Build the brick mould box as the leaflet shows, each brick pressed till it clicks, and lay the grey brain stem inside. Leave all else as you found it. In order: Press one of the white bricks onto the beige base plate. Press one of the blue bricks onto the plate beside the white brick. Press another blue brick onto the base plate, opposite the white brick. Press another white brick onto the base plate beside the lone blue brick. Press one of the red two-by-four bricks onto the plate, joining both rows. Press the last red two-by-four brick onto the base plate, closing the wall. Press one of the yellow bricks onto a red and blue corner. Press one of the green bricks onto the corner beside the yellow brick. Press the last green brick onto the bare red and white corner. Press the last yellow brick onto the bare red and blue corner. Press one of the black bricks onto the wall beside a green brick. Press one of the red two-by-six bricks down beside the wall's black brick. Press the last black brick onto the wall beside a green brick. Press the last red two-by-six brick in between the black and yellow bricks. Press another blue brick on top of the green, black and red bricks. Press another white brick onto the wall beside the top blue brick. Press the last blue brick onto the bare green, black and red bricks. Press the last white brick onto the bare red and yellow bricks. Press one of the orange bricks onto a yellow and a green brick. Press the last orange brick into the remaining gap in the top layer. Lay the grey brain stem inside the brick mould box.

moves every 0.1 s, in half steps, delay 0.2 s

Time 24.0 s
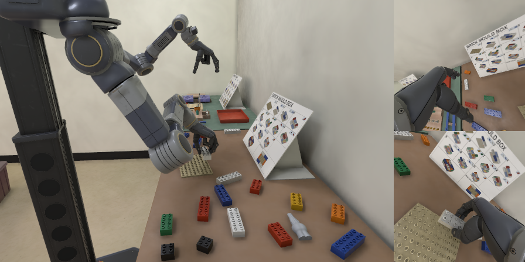C519 R505599468500600500598500518025t515525624i523565626m506565625r490542556l478542551e481562385 L510522533500600500407500464096t515512623i524395624m506394625r490460566l479461560e428513556

hold
R501504492 L493516502500504500500t500494501i500510501m500507500
R504512487 L484536510500510500500t500488501i500515501m500512500
R505524485 L471562518500518500500t500488501i500514500m500512500
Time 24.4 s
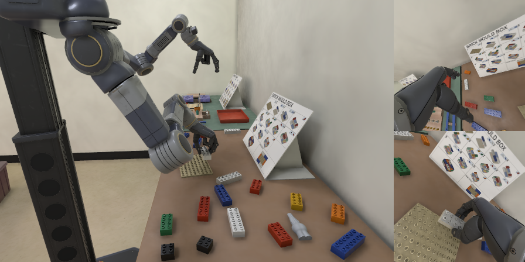C519 R505600467500600500598500518025t515525624i523565626m506565625r490542556l478542551e480563385 L509523533500600500406500465096t515511623i524397625m506395625r490460566l479461560e427514556

R503534484500502500500 L462582525500522500500t500487500i500511500m500512500
R502534488 L459594529500524500500t500488500i500505500m500512500e422574489
R500530494 L458598530500526500500t500494500i500505500m500505500e420570482
R501520496 L459598529500528500500t500495500i500503500m500505500e423566472
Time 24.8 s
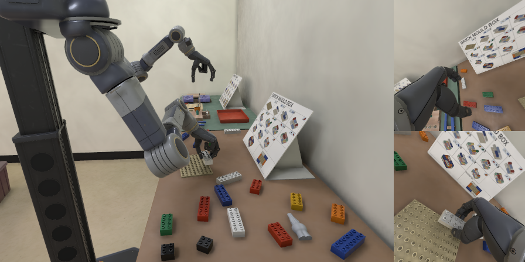C519 R506606465500600500599500517025t515525624i523565626m506565625r490542556l478542551e477564382 L502540539500600500402500480067t515495624i524413625m506411625r490460566l479461560e413529555

R499512497 L459596529500528500500t500496500m500501500l500500499e429562466
L459596529500526500500t500489500i500505500m500505500r500500498l500500498e437556462
L459596529500526500500t500497500i500502500m500502500r500499500l500500499e446550461
L459594529502526501500t500502500i500499500r500500501l500500501e454540462
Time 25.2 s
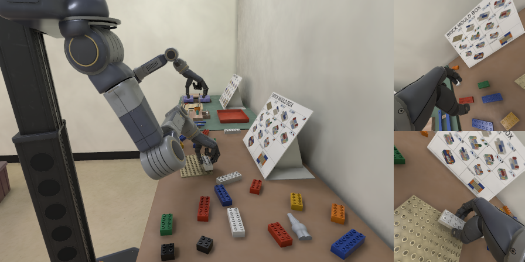C519 R506610465500600500599500517025t515525624i523565626m506565625r490542556l478542551e476565381 L494562545500600499400500500057t515488624i524417625m506416625r490460566l479461559e397542548

L460592527502526501500i500498500r500500501e461532466
L462588525500524500500e470526469
L464584526500524500500e479522474
L467580523502522501500e485516480
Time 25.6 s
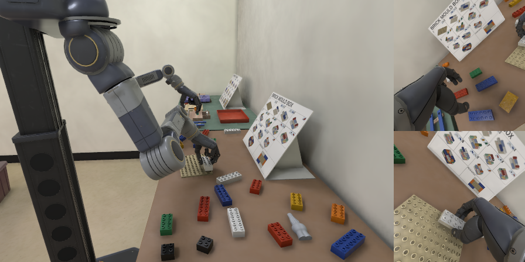C519 R506609465500600500599500517025t515525624i523565626m506565625r490542556l478542551e476565381 L486580551500600500401500517057t515489624i524417625m506417625r490460566l478461560e388550540

L470574522503520499500
L470566520500518500500
L473558516500516500500
L482540511502512501500
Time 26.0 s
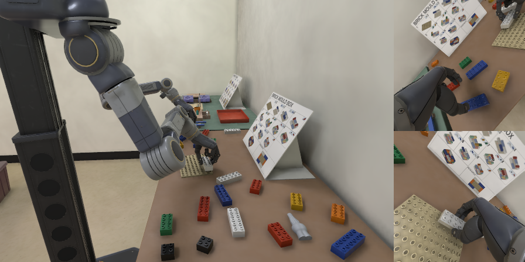C519 R506609465500600500599500517025t515525624i523565626m506565625r490542556l478542551e476565381 L478600557500600499406500534058t515490624i524417625m506417625r490460566l478461560e386553536

L490522505502506501500
L496508501
L499500497500502500500
R499500497
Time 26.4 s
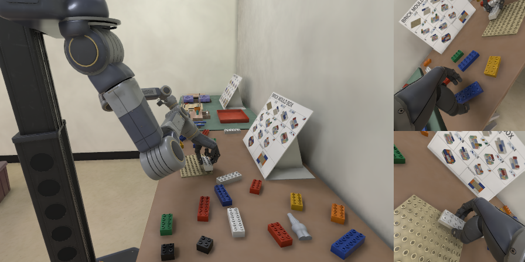C519 R506609465500600500599500517025t515525624i523565626m506565625r490542556l478542551e476565381 L476606559500600500408500539058t515490624i524417625m506417625r490460566l478461560e386554535

hold
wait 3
L499496497
hold
hold
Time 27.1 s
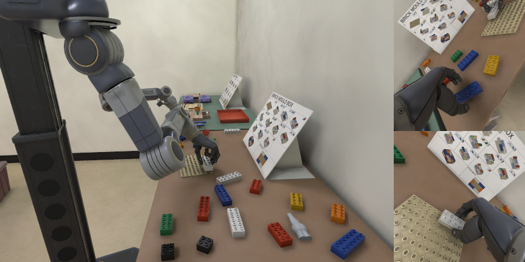C519 R506610465500600500599500517025t515525624i523565626m506565625r490542556l478542551e476565381 L476606559500600500408500540058t515490624i524417625m506417625r490460566l478461560e386554535

hold
R500500494503502499500
R499500489505502497500
R499502491
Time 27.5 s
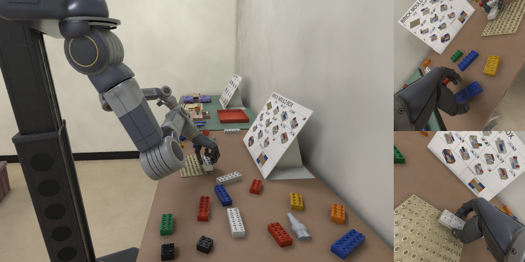C519 R507610464501600501599499516025t515525624i523565626m506565625r490542556l478542551e475565381 L476606559500600500408500540058t515490624i524417625m506417625r490460566l478461560e386554535

R497508495
R499510497
R499510497
hold
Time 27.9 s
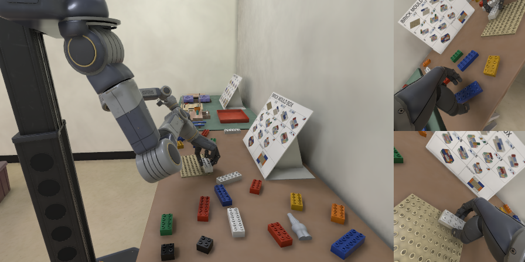C519 R507611463501600502599499516025t515525624i523565626m506565625r490542556l478542551e473566379 L476606559500600500408500540058t515490624i524417625m506417625r490460566l478461560e386554535

R499504497
hold
hold
R499502497t502518495i499490497m500491497 L501510496t500494500i500505500m500505500
R499498497t500501500i500499500m500499500 L503520497
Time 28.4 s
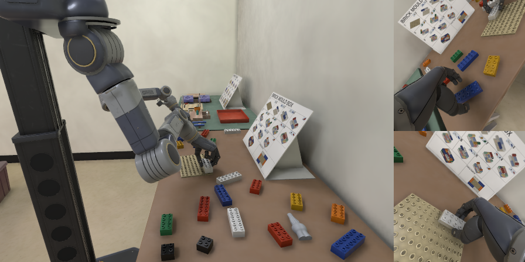C519 R507611463501600502599498516026t515525624i523565626m506565625r490542556l478542551e473566379 L476606559500600500408500540058t515490624i524417625m506417625r490460566l478461560e386554535

Rt500499500i500502500m500501500 L503526497i500505500m500505500
R498496499t500498500i500503500m500503500 L501524498t500496500i500505500m501505500
R498488499t500497500i500504500m500504500 L499520497t500496500i500505500m501505500
R499478497t500494500i500508500m500508500r500499502l500499501e512494502 L499512497501502498500t500496500i500505500m500505500
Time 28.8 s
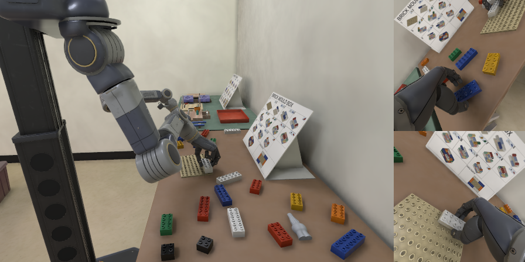C519 R507611464501600502599499516031t515522624i524568626m506568625r490542556l478542551e473566379 L476612559499600500408500540044t515483624i524424625m506424625r490460566l478461560e388556534

R499472497t500496500m500506500r501497503l501498505 L499504497t500496500i500505500m500505500
R503470499t500499500i500504499r500499506l500499503 L499500497t500496500i500505500m500505500
R523480501498500499500t500502500l501498506 Lt500496500i500505500m500505500
R540492505497500501500r500500503 Lt500496500i500505500m500505500
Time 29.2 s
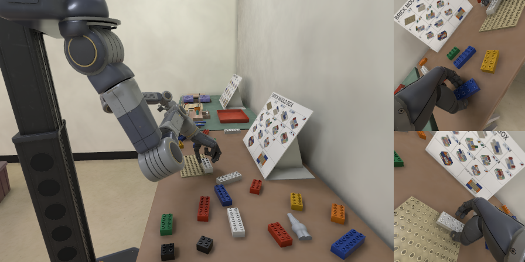C519 R507605464501600502599499516041t515518624i524574626m506574625r490540560l478540555e476565380 L476613559500600500409500540033t515479624i524430625m506430625r490460566l478461560e388556533

R534504505497500501500r500500502 Lt500496500i500505500m500505500
R516510501r500500502l500500502 Lt499500500i500505500m500506500
R504516499500500500500r500500502 Lt501487497i499505498m500505497r500500499l501500499
R501520498r500500502 Lt502474492i498511496m499510495r500500497l501500497
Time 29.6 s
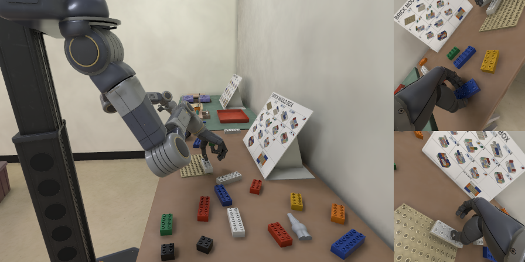C519 R514606465500600500599500516040t515520624i524574625m506574625r490540564l478539559e479563382 L477613559500600500409500540029t515478625i524434626m507435626r490460566l478461560e388556533

R499522497r500500502 Lt504462486i498515495m499514493
R497526495e499500497 Lt503465487i498516495r500500497l501500497
R497534495 Li498517494m499516493r500500497l501499497
R499538496 Lm499517493
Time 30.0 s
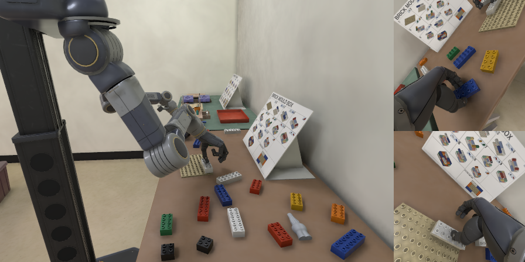C519 R513608465500600501599500516039t515520624i524574625m506574625r490540566l478539559e479563382 L476613559500600500409500540025t515475624i524434625m506434625r490460563l479461557e388556533

R499538496 Lr500500497l500500498
R499540496 Lr500500497l500500498
R499540496t501500502
R497540495497500497500t502500502 Lr500499497l500499498
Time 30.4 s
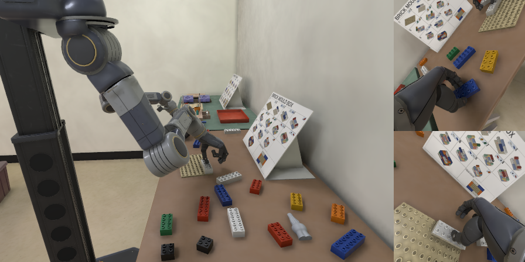C519 R513609465499600501599501516040t514519623i524574625m506574625r490540566l478539559e479563382 L476613558500600500409500540025t515475624i524434625m506434625r490460560l479460554e388556533

hold
hold
Rt503500502 Lr500499499l500499499
hold
L506500500
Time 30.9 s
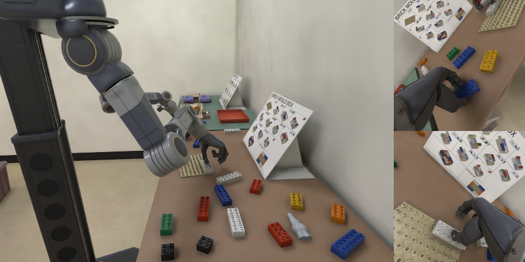C519 R513609465498600501599502517039t514520624i524574625m506574625r490540566l478539559e479563382 L476613558500600500409500540025t515475624i524434625m506434625r490459557l478459552e388556533

Rt503500502 L508502501t504466486r499499499l500499499
L506502502
Rt504500502
hold
hold
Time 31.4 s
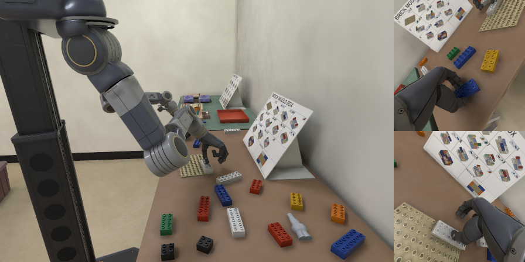C519 R514609465498600501599502517039t514520625i524574625m506574625r490540566l478539559e479563382 L476613559500600500409500541025t515475624i524434625m506434625r490458556l478458551e389556534

R497530495
R497518495t504499501
R499502496
R497488497
R496486499
Rt499500499
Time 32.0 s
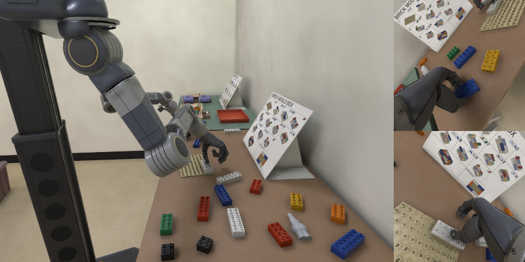C519 R514608465498600500599502517040t518519626i524574625m506574625r490540566l478539559e479563382 L477613559500600500409500540025t515475624i524434625m506434625r490458556l478458551e389556534

Rt497501499
hold
hold
hold
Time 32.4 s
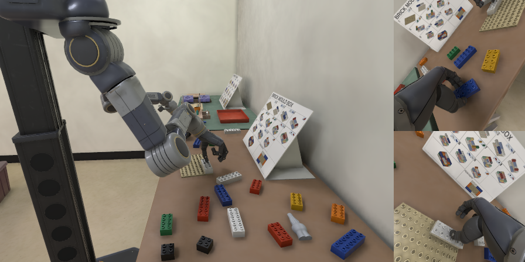C519 R513607465500600500599500516039t515520625i524574625m506574625r490540566l478539559e479563382 L477613559500600500409500540025t515475624i524434625m506434625r490458556l478458551e389556534

R501500496
hold
hold
hold
R503490491500502500500t500491500i500508500m500508500 L499496497
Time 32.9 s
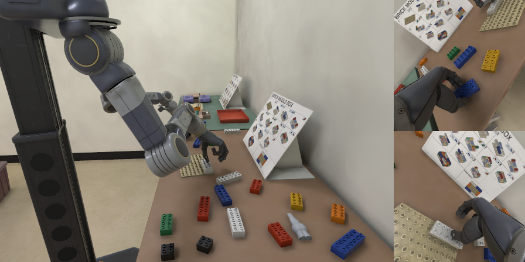C519 R514607465500600500599500516039t515520625i524574625m506574625r490540566l478539559e479563382 L477613559500600500409500540025t515475624i524434625m506434625r490458556l478458551e389556534

R513482479500506500500t500490500i500509500m500509500 L499490497e497494508
R535484452500516500500e500498475 L499482496e495492509
R552492425500524500500e492498461 L500476494500498500500
R561496411500528500500e485500457 L504470482500496500500
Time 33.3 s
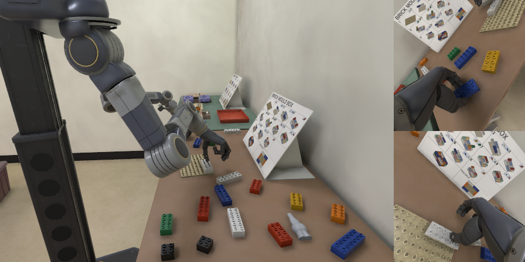C519 R519604458500600500600500508057t515511625i524583625m506583625r490540566l478539559e479563379 L477611559500600500408500540025t515475624i524434625m506434625r490458556l478458551e388555535

R564500408500528500500e483500463 L510466470502492501500
R566500408500528500500e488498467 L514468456500490500500
R566500410500530500500e492496472 L518476447500488500500
R566500410500530500500e497494476 L521484437500486500500
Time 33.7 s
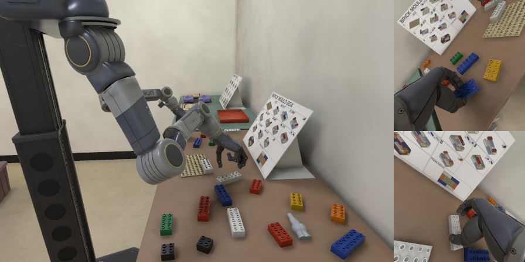C519 R532604440500600500599500489058t515510625i524583625m506583625r490540566l478539559e475563370 L479605553500600500407500536025t515475624i524434625m506434625r490458556l478458551e386555533

R566500410500530500500e501492479 L523488432500484500500
R566498408499530497500e506490481 L525492426500484500500
R566498410499528497500e510488482 L528496423500482500500
R564500409500528500500e515486486 L528498421500482500500
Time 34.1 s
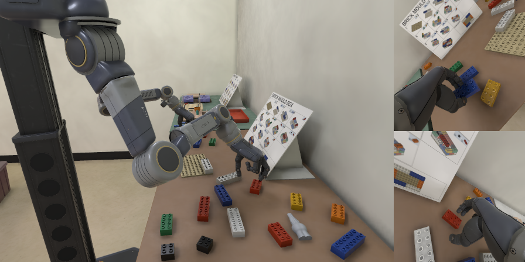C519 R546604421500600500594500467058t515510625i524583625m506583625r490540566l478539559e475561365 L484602539500600500403500525025t515475624i524434625m506434625r490458556l478458551e386560527

R566498410500530500500e521482488 L528498421500482500500
R565498412500530500500e527480490 L526498420501482498500
R565498412500528500500e528478492 L526500420501480498500
R563498411501528498500e531474496 L526500420500480500500
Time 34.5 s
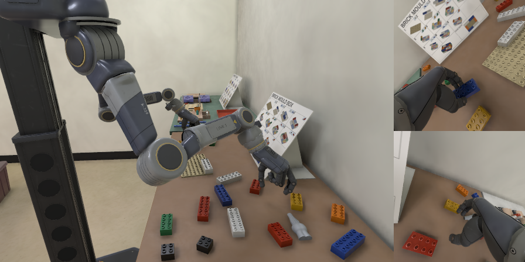C519 R563604399499600500583501445058t515510625i524583625m506583625r490540566l478539559e479557362 L491602519500600500400500509025t515474624i524434625m506434625r490458556l478458551e389566519

R562498413499528497500e535472497 L526500420500482500500
R559500418498528499500e539470502 L526500422500482500500
R557500424500526500500e540468507 L525500424500482500500
R554498427501524498500e539466509 L526500427500482500500
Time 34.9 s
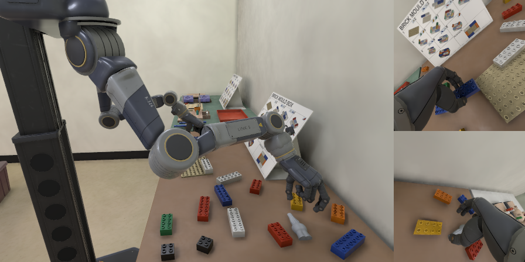C519 R575604382500600500572500430058t515510625i524583625m506583625r490540566l478539559e487552361 L497602504500600500400500496025t515474624i524434625m506434625r490458556l478458551e396571508

R548500432499522497500e540464513 L522504434501484498500
R544502439498520499500 L516510453501488498500
R539502446500518500500 L509516472500492500500
R528504461501514498500 L502514488
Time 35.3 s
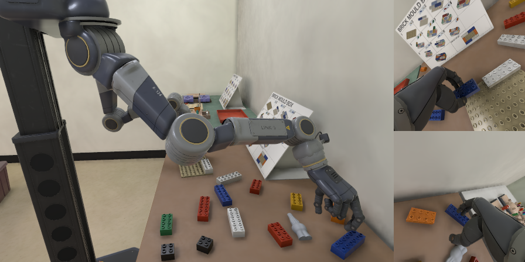C519 R587605367500600500558500419058t515510625i524583625m506583625r490540566l478539559e496544364 L502603490500600500401500485025t515474624i524434625m506434625r490458556l478458551e402572504

R514504477499508497500 L499508497
R503502491
hold
hold
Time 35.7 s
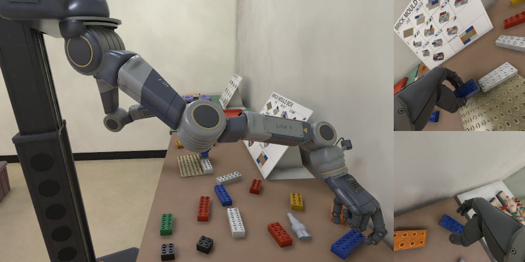C519 R591606361500600500553500415058t515510625i524583625m506583625r490540566l478539559e500540368 L503605488500600500401500483025t515474624i524434625m506434625r490458556l478458551e403572504

L497500501
hold
L495500503
R495496503 L492500504
L493500502
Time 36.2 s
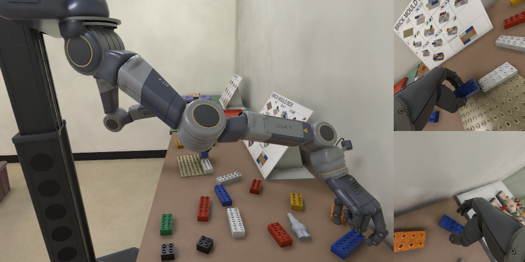C519 R591606361500600500553500415058t515510625i524583625m506583625r490540566l478539559e500540368 L503605488500600500401500483025t515474624i524434625m506434625r490458556l478458551e403572504

hold
hold
hold
L496508501498502499500
L496516499499502497500t503466487i498518494r500499500
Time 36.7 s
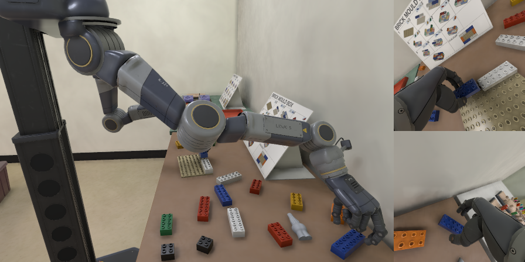C519 R591606361500600500553500415058t515510625i524583625m506583625r490540566l478539559e500540367 L502605488500600500401500483025t515474624i524434625m506434625r490458556l478458551e402572503

R496496501 L496520499499502497500
L496518499
L498512499
L499508497
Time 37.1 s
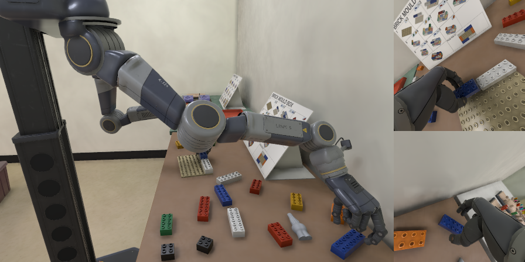C519 R591606361500600500553500415058t515510625i524583625m506583625r490540566l478539559e500540367 L502609488501600499401501485025t515475624i524434625m506434625r490457556l478458551e400573499

L498508499
L497508501
L496506501
hold
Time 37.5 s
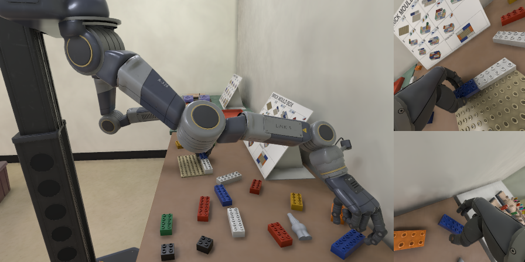C519 R591606361500600500553500415058t515510625i524583625m506583625r490540566l478539559e500540367 L503611487501600499401501485025t515475624i524434625m506434625r490457556l478458551e400573499

hold
hold
R494510498t500506500i500495500m500496500 L496502501t502474492i498514496m500513495
R491520495t500507500m500495500 L497500501t501491498i499505499m500504499
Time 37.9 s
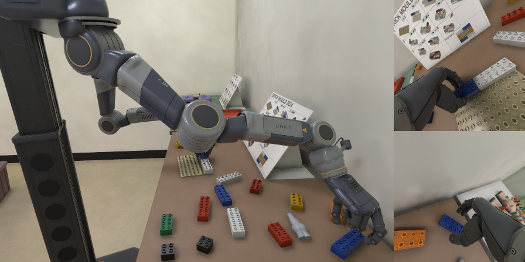C519 R591606361500600500553500415058t515510625i524583625m506583625r490540566l478539559e500540367 L503611487501600499401501485025t515475624i524434625m506434625r490457556l478458551e400573498

R490526492i500495500m500495500 L497500501t500501500i500499500m500499500
R492524493t500505500i500495500m500495500 L496498501t500502500i500498500m499498500
R494522498t500504500i500495500m500495500 L496488501t500502500i500496500m500497500
R496514501t500504500m500495500 L497478501t500503500i500496500m500496500
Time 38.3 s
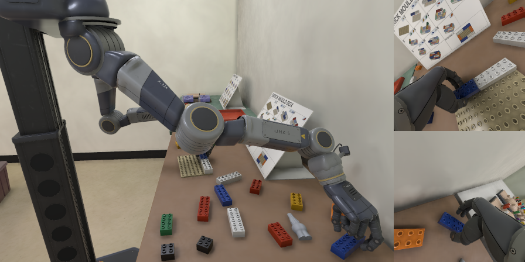C519 R589611359500600500553500415046t515517625i524577625m506578625r490540566l478539559e499542368 L502611487501600499401501485029t515477624i524432625m506432625r490457556l478458551e400573499

R496506501t500504500i500496500m500495500 L497472501t500505500i500494500m500494500r500502504l501502503
R497500503t500505500i500496500m500495500 L499472502t500503500i500496500r500501504l501503505
Rt500505500i500496500m500495500 L519482506502500501500t500501500r500502507l501502506
Rt500505500i500496500m500495500 L537492508501498503500
